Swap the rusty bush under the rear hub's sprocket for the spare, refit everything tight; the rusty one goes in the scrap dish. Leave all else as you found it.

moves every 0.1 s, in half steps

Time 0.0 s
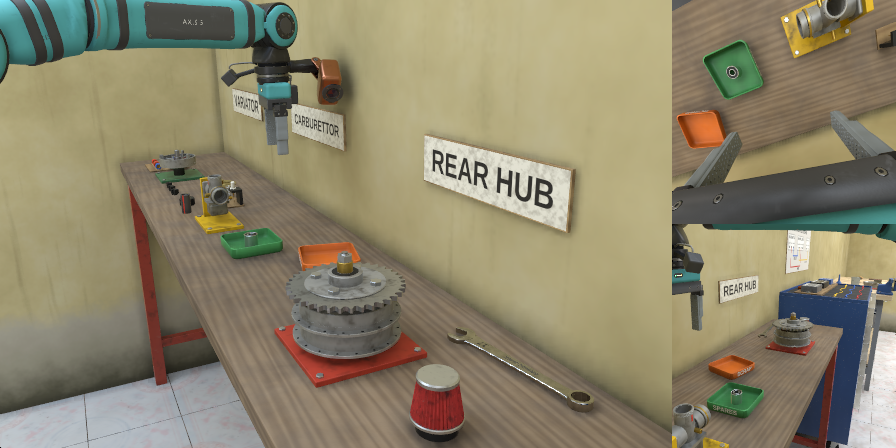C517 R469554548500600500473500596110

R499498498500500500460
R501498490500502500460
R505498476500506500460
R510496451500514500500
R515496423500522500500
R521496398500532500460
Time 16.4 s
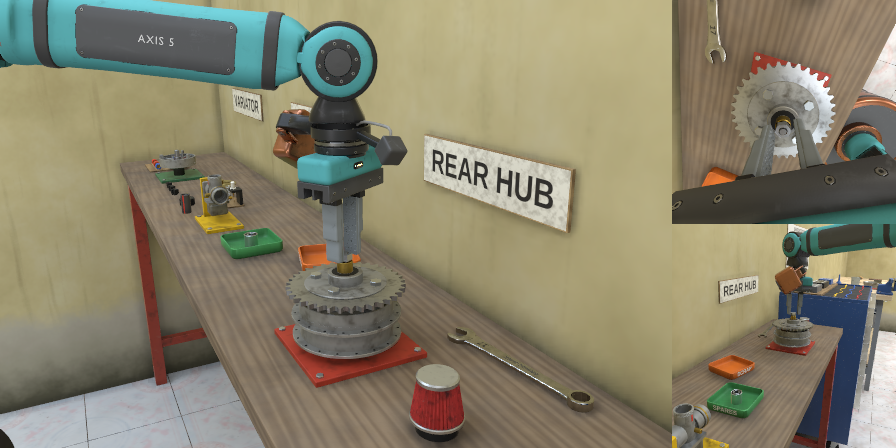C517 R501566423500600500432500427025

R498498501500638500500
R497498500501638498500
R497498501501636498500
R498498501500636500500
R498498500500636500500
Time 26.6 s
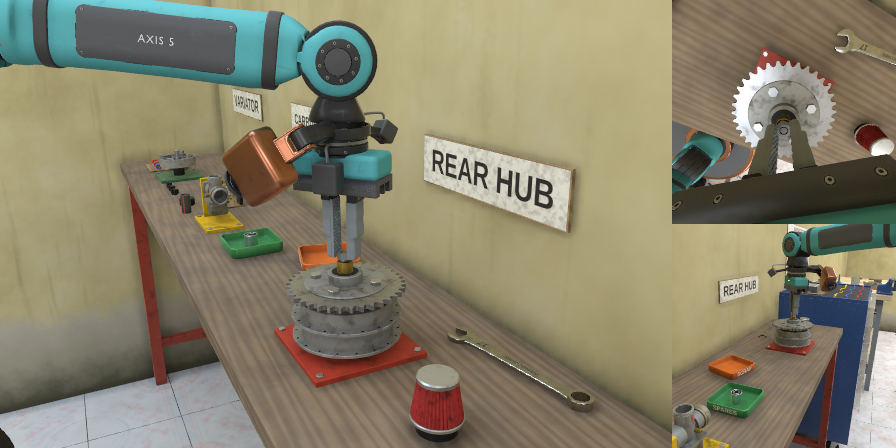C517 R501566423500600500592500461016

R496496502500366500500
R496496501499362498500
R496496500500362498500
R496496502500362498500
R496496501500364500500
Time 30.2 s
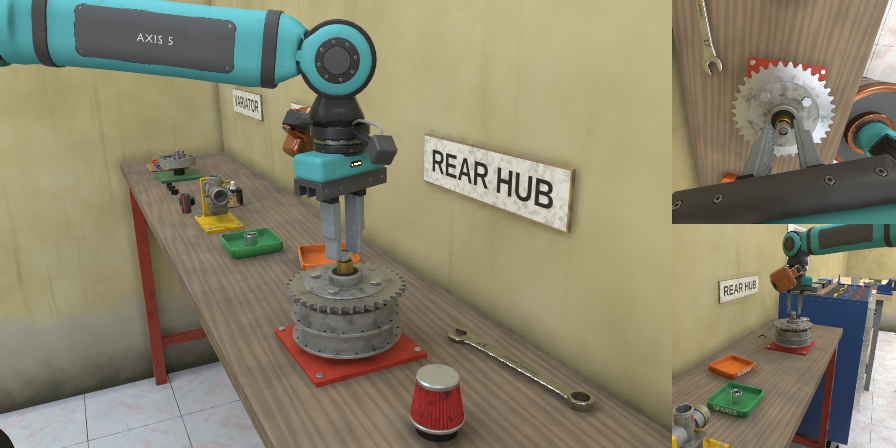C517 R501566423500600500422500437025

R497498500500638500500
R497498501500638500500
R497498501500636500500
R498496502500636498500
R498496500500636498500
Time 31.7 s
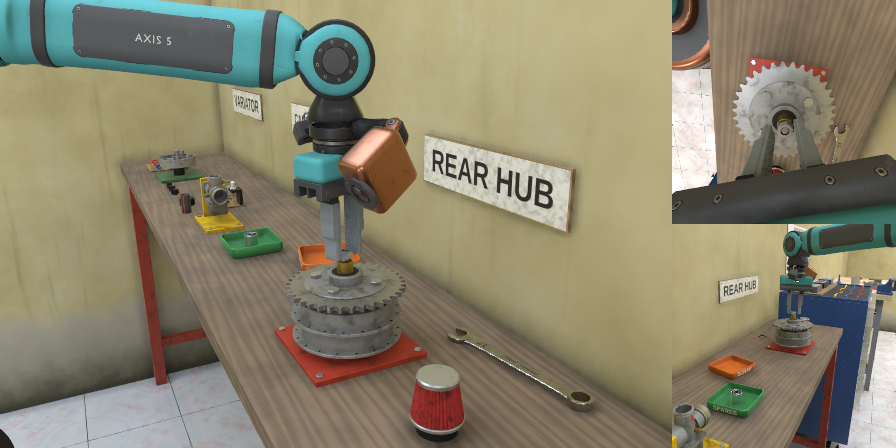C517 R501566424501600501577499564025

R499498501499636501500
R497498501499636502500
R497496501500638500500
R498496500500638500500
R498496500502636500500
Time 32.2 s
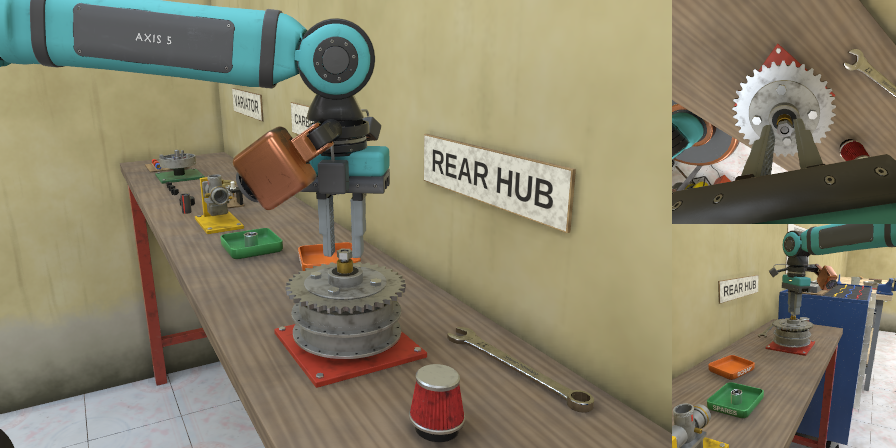C517 R501566423501600500594499466025

R498498500502608501500
R498498501501564502500
hold
hold
hold
R497498500500498500475
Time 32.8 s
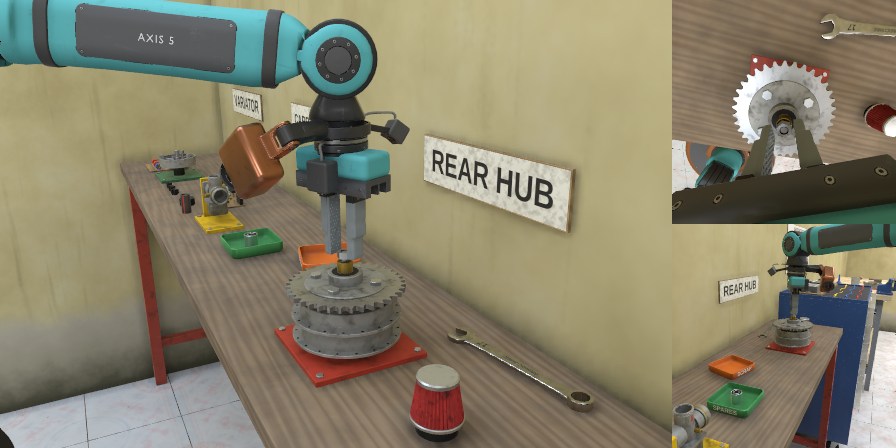C517 R501566424500600500575500433025

hold
hold
hold
hold
R497498500501472499500
R497498500501428499500
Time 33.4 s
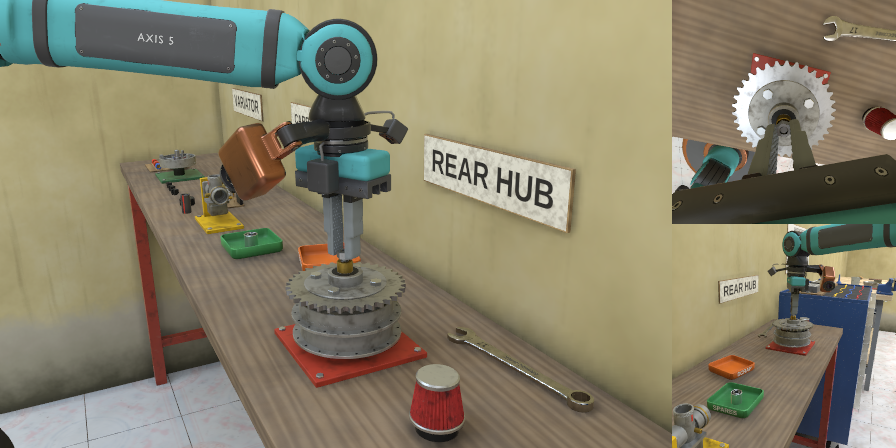C517 R501566423500600500580500440016

R497498500499388498500
R498498501499368498500
R496498501499364498500
R496498501500362498500
R496498502498364498500
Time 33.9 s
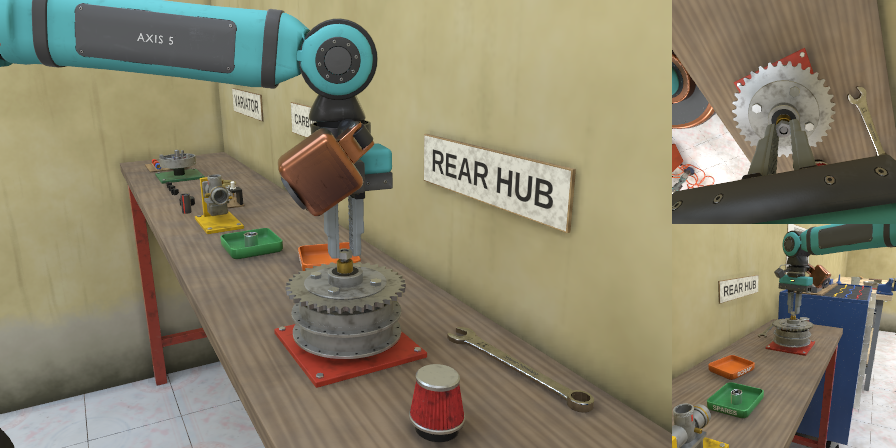C517 R501566423500600500597500523016

R496498501498364500500
R496498500498364499500
R494498501500362500500
R496498501500362500500
R496498500500364500500
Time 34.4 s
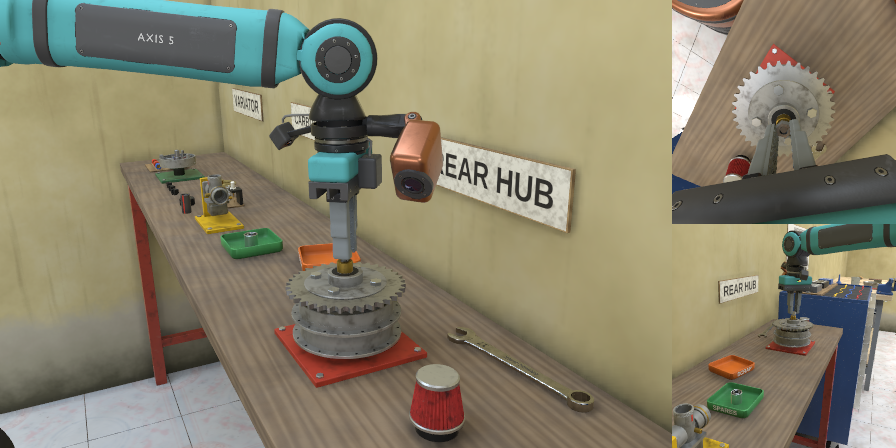C517 R502566424500600500530500595016

R496498499500364500500
R494498501500364500500
R494498499500364500500
R494498498500364500500
R496498500500364500500
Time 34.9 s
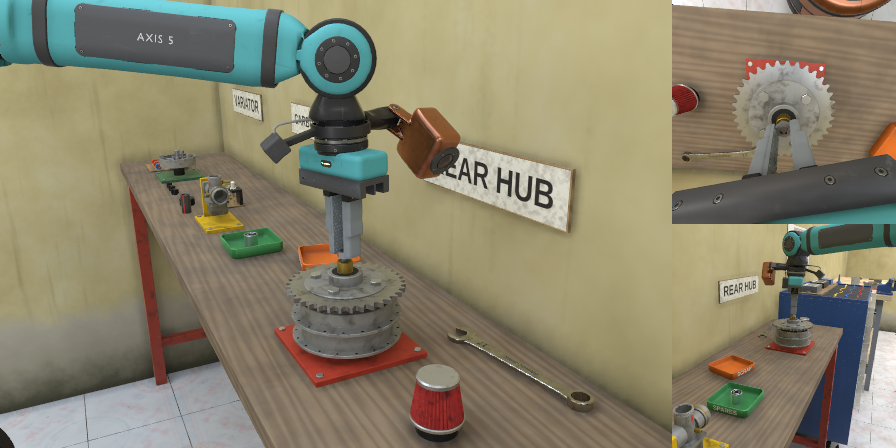C517 R501566424501600500427500568016

R496498499500362500500
R496498498500362500500
R495498498498364501500
R496498499498364500500
R496498498498364500500
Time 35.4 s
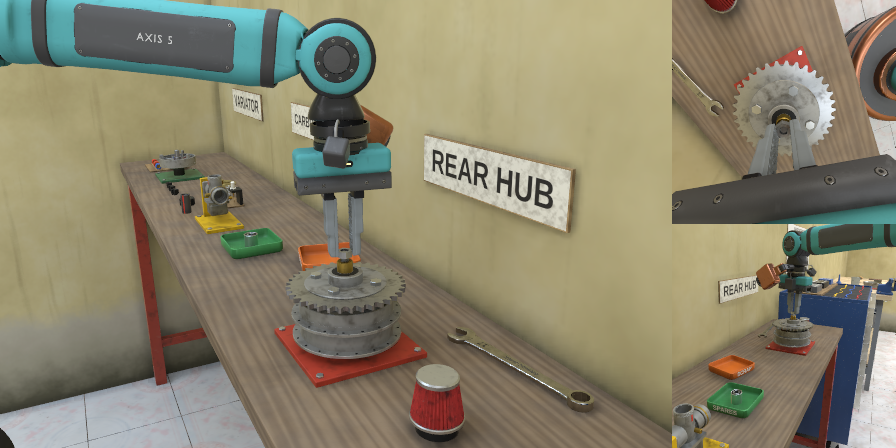C517 R501566424501600500404501472016

R496498497500364500500
R496498499500364500500
R497498498498364499500
R497496497497384500500
R497494499498426501500
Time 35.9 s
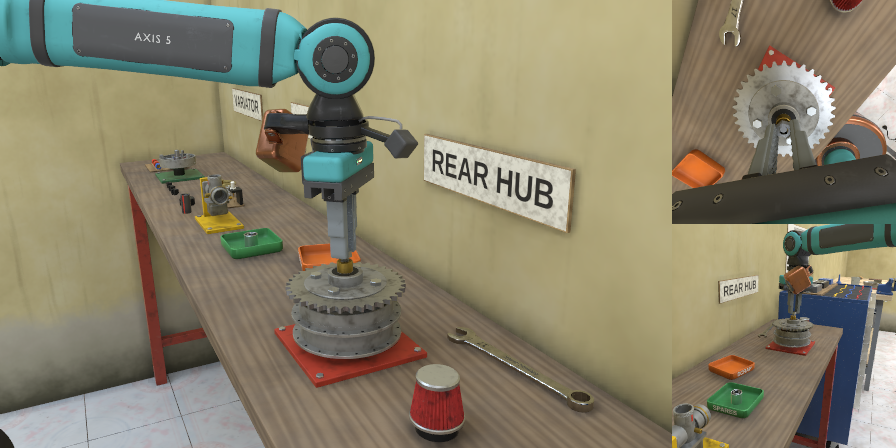C517 R501565424501600500468501405016

R497492499
hold
hold
hold
R498482501499502498500
R500470506499506498500
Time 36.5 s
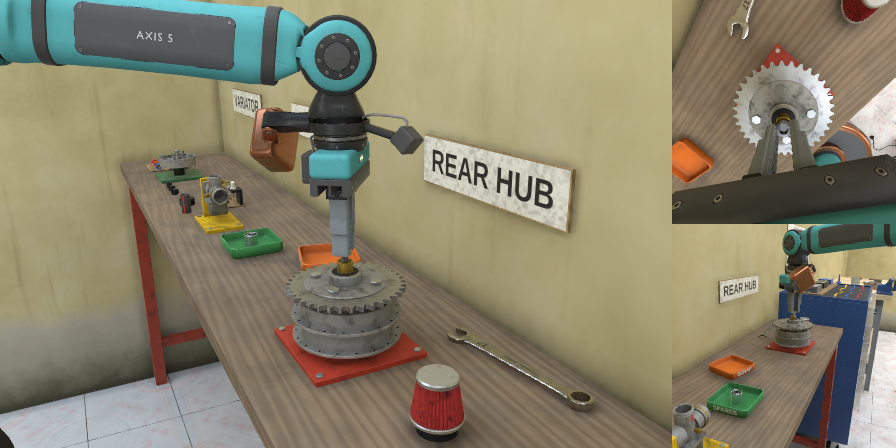C517 R501564423500600500475500403016

R502472532500518500500
R506492563500530500500
R512522592500546500500
R515546607500558500500
R515562616502570499500
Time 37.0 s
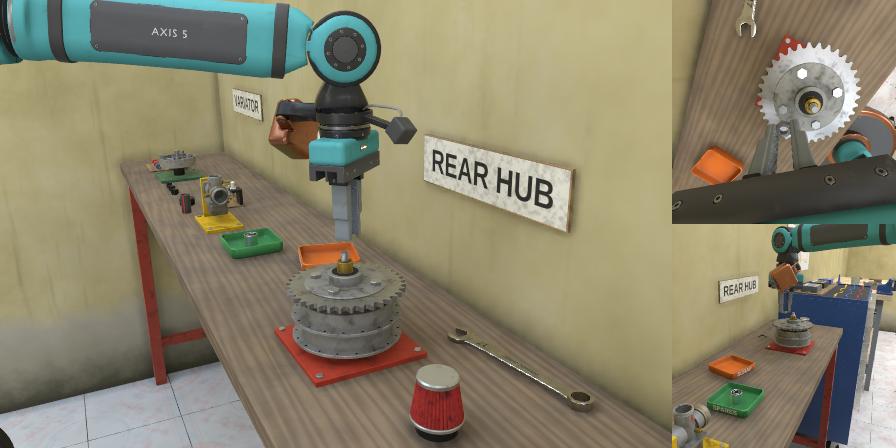C517 R503565437500600499452499412016

R516570617502574499500
R514576612502572499500
R512580601502566499500
R507590572503556500500
R504594541503544500500
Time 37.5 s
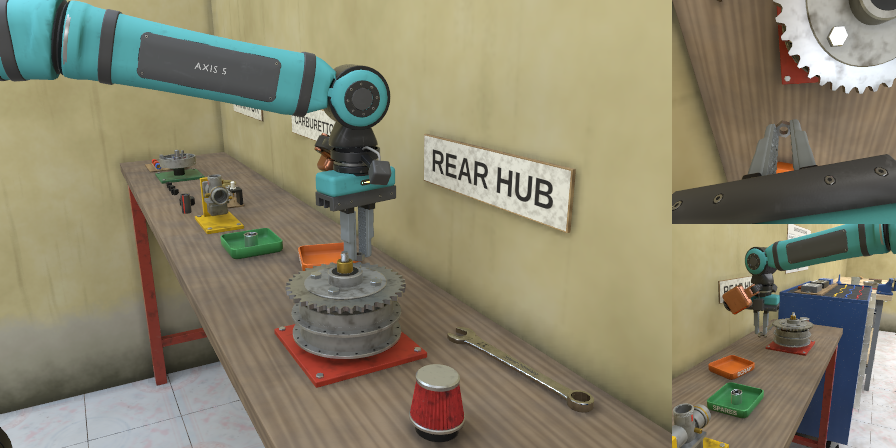C517 R506582460500600499415499448016

R500580514503526499500
R500562504
R498540499501504498500
R498528499
R498516499
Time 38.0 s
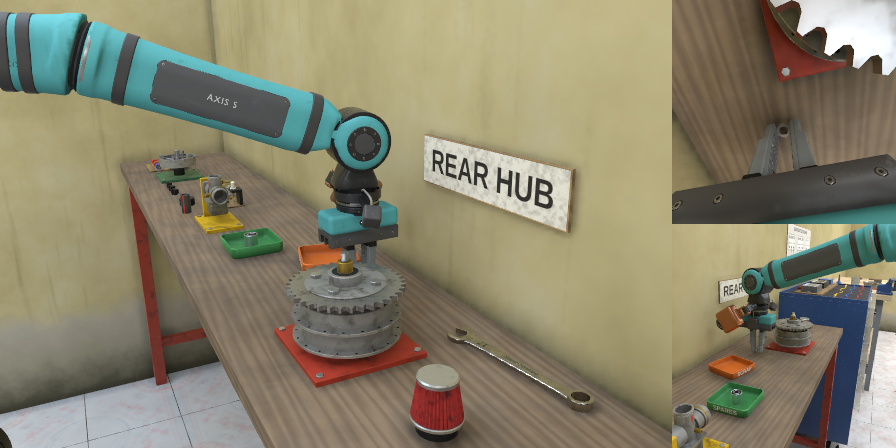C517 R507595462500600500409500459016

hold
hold
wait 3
R499498497
hold
hold
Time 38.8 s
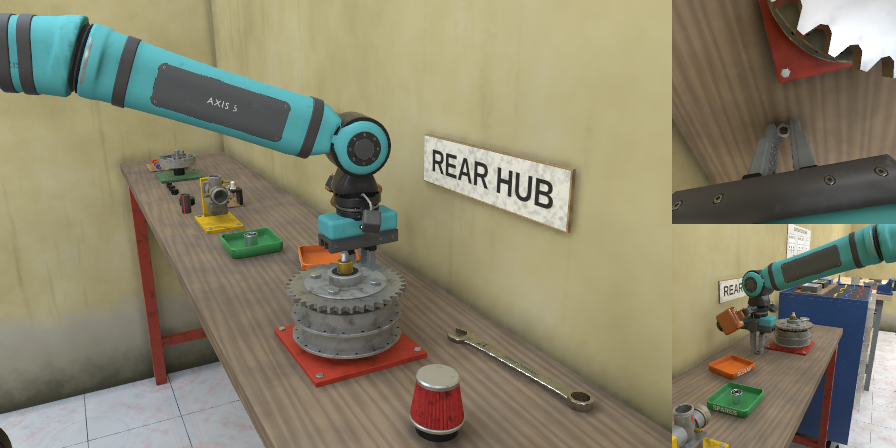C517 R507596461500600500409501459016

hold
R498498499500500500514
hold
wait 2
R498496499
R498482499
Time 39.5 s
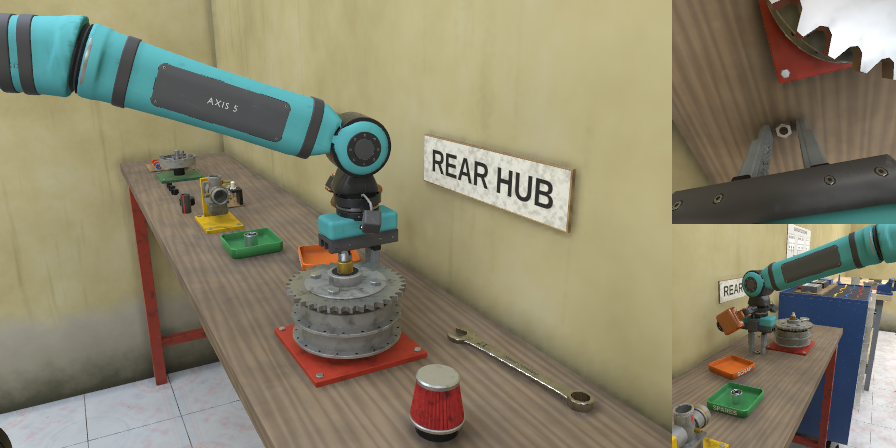C517 R507596461500600500409500459030

R498466499
R499436497500500500503
R497414492
R495398472
R490396449
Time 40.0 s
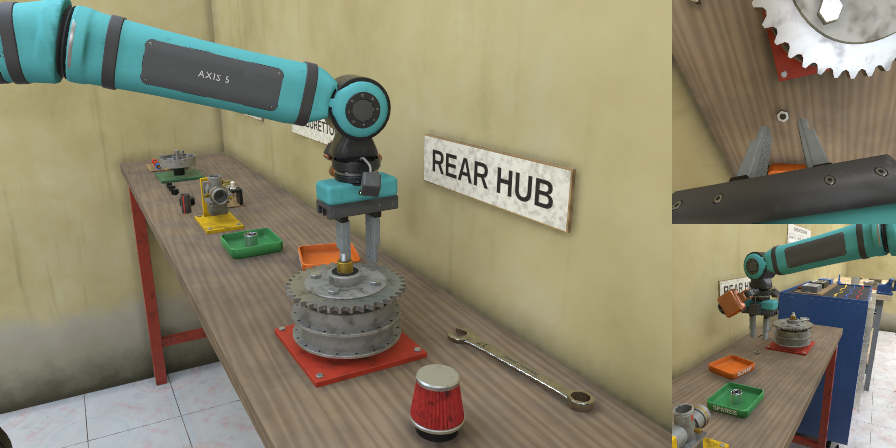C517 R507581459500600500409500459033

R486406419
R483418400
R481430386
R480436382
R480442382
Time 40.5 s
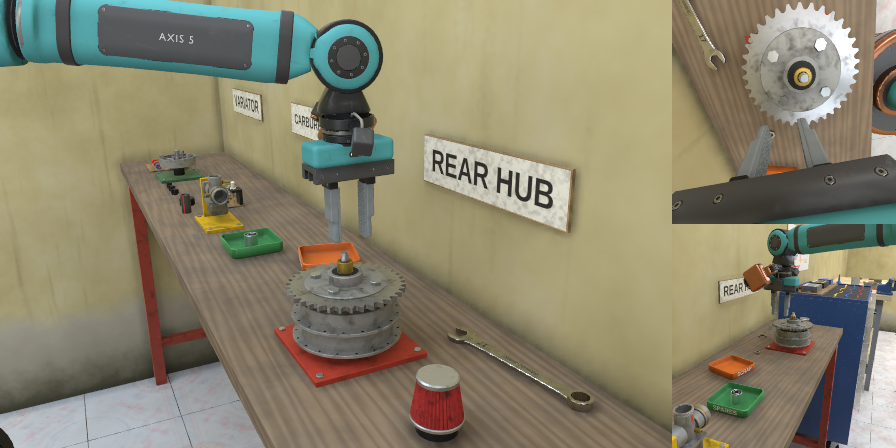C517 R504566439500600501409501459033

R482458387
R487498420
R493538456
R497558488
R497550497
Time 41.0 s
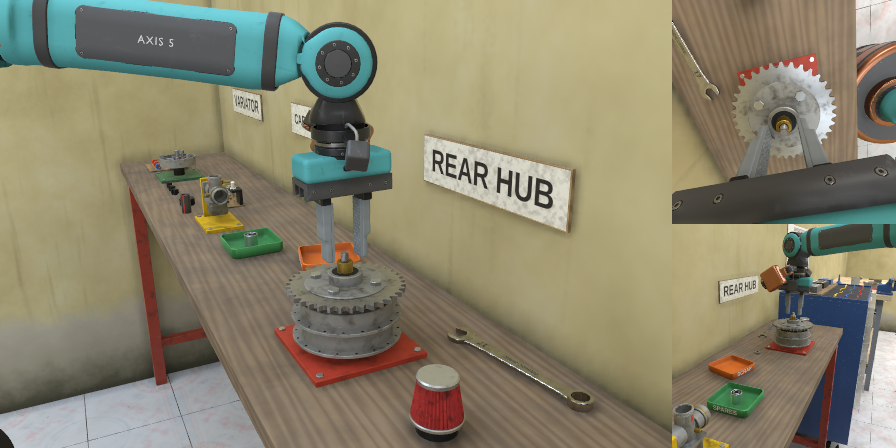C517 R501568423500600501409500458033

R497526501
R496510500
hold
hold
R500498500500500500467
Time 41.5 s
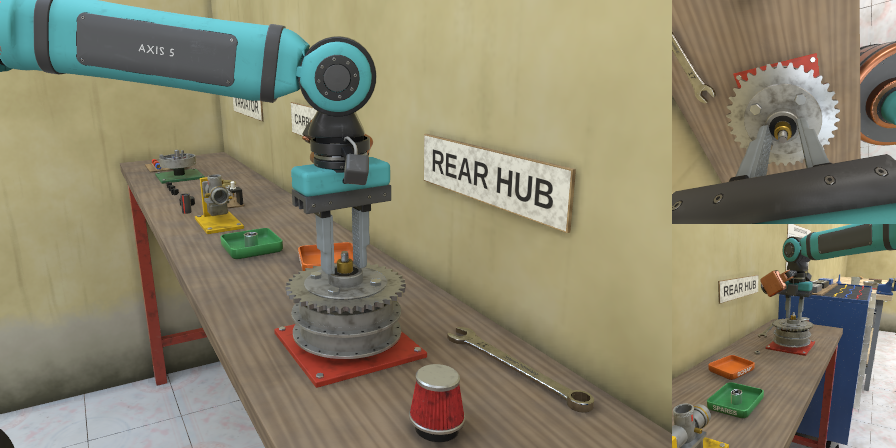C517 R501570423500600500409500459030

hold
R497498501
hold
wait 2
R497484501
R498468499
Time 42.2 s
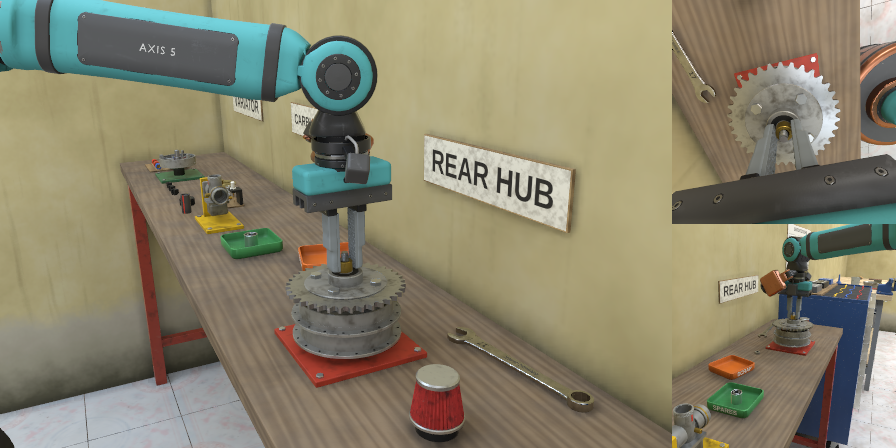C517 R501569423500600500409500459019

R501442498
R509432491
R534458473
R563500452
R584542439
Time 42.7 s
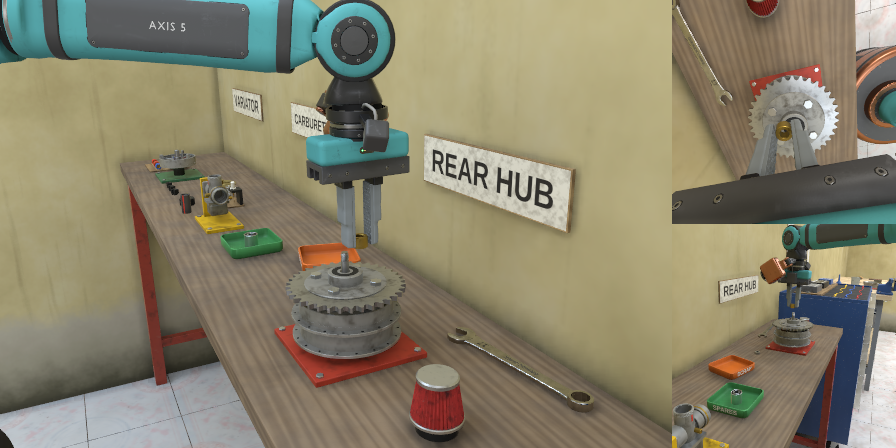C517 R508562418500600501409500458019

R591560433
R588566434
R585566435
R578572440
R567578451
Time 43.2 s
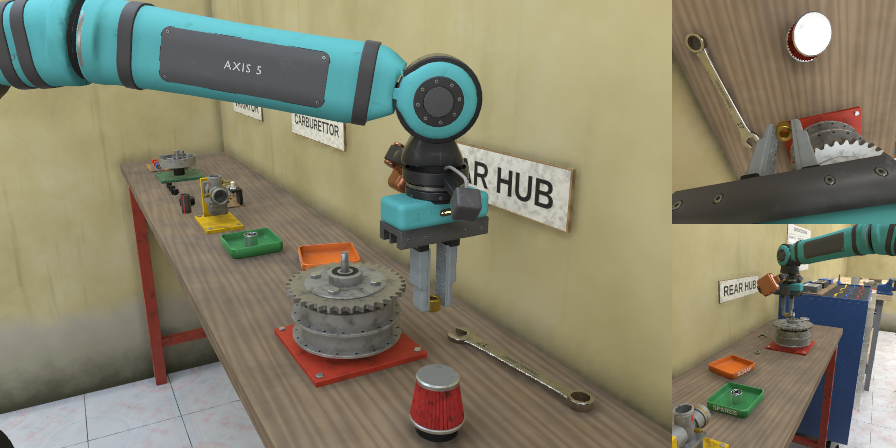C517 R527577404500600501409500459019

R543586466
R520586485
R504570495
R499550502
R499534502
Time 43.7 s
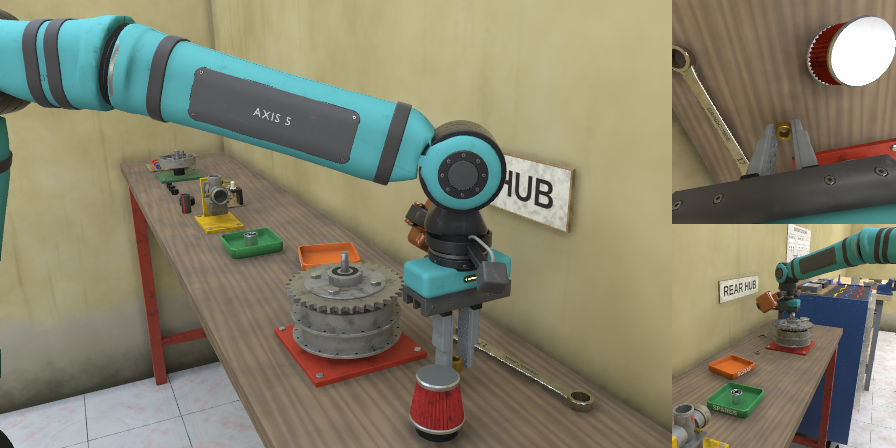C517 R532593401500600500409500458019

R497526501
R497514501
hold
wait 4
R497496503
hold
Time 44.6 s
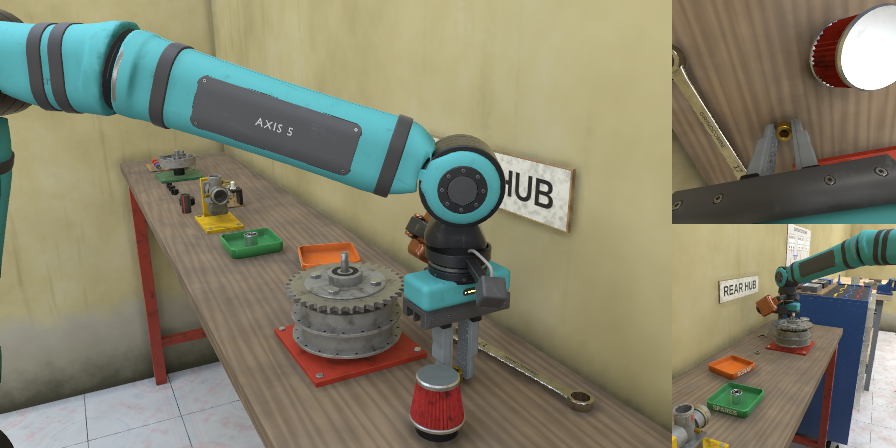C517 R532596401500600500409500458019

hold
hold
R497496501500500500513
hold
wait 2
R499496502
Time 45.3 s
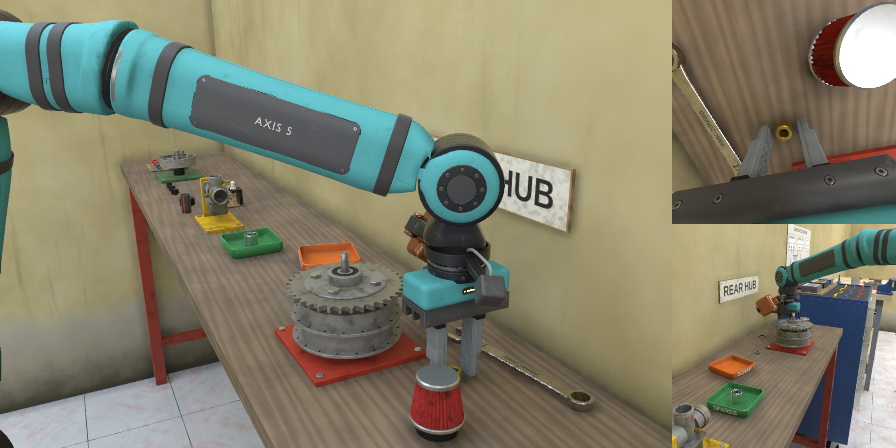C517 R532596401500600500409500458032

R499484502
R497468501500500500524
R496440500
R492420503
R480402515
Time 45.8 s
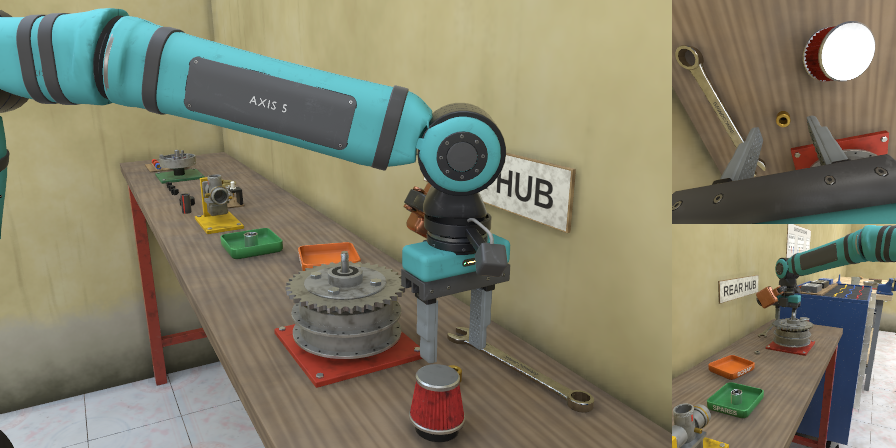C517 R531588401500600500409500458056

R464400528
R439410545
R419430558
R406446570
R400454571
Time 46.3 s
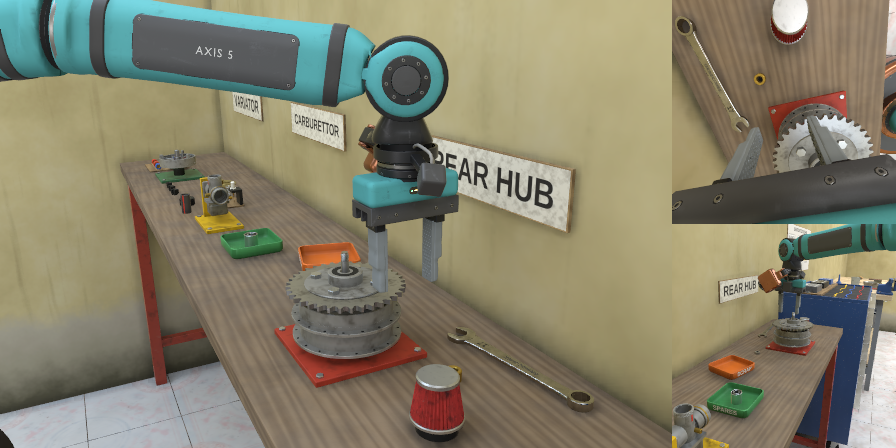C517 R519571410500600500409500459056

R399460573500500500500
R405468569
R430498552
R460532530
R484550510
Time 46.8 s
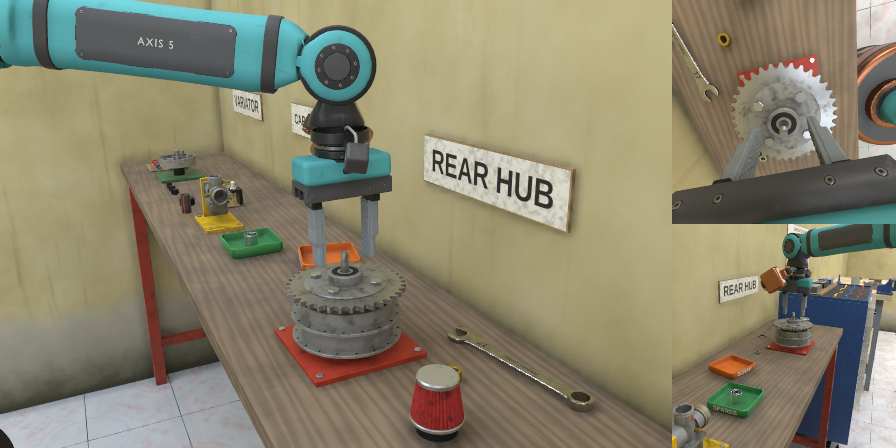C517 R501569423500600500409500459056

R495544502
R497524501
hold
hold
R498498499
R498498499500500500460
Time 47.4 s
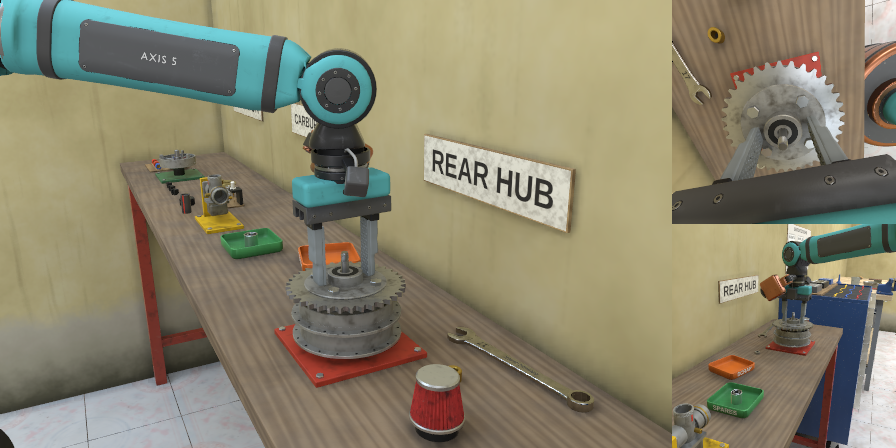C517 R501574424500600500409500459056

R498498499500500500460
R497498501500500500460
R497498501500500500490
R497498501500500500490
R497498501500500500490
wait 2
R497484501
R497468501
R496440500
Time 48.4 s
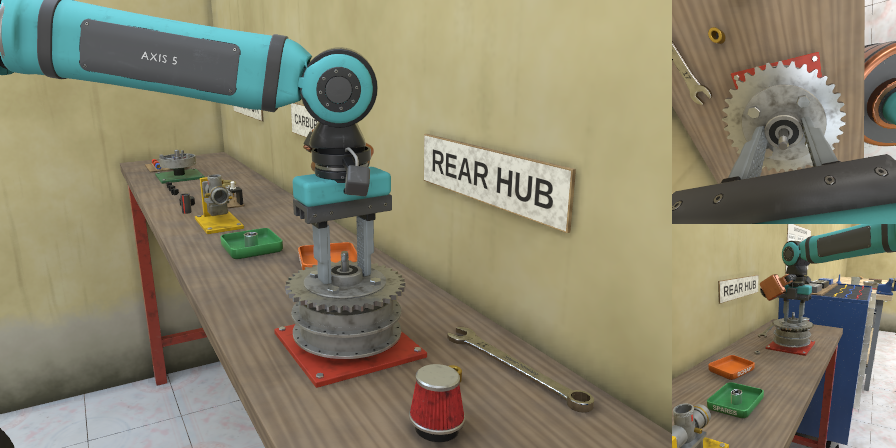C517 R501573424500600500409500459044

R496416500
R493396506
R486396516
R469422541
R452462568
